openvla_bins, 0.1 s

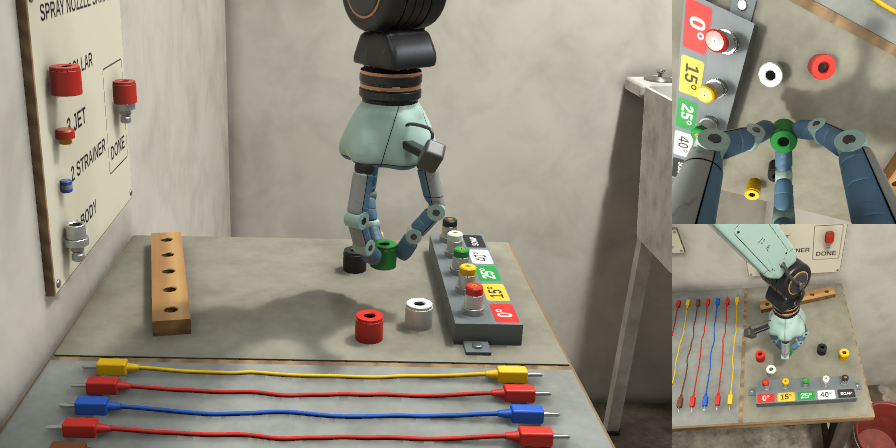R 49 21 871, -2 95 33, -99 -6 12, 22, tips 0 -19 146, 16 9 147, -16 9 146. Camera 373, 2 -94 -33

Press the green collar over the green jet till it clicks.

144 121 133 128 126 127 12 128 128 128 128 128 128 128 128 128
